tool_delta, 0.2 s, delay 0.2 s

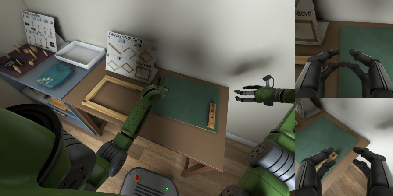R 518 536 426, -27 71 65, 92 0 38, 46, tips 18 -31 147, 18 31 146, -18 31 146, -18 -31 146. L 86 631 531, 29 65 70, 93 0 -38, 22, tips 18 19 147, 18 -19 147, -18 -13 145, -18 13 145. Base. Head 18 54. Camera 730, 0 81 59, 100 0 0

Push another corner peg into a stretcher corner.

R500500500500500500499t500500500i500500500m500500500r500500500 L506399506508499493499t500500500i500500500m500515494r500485494 B500500500 E499500
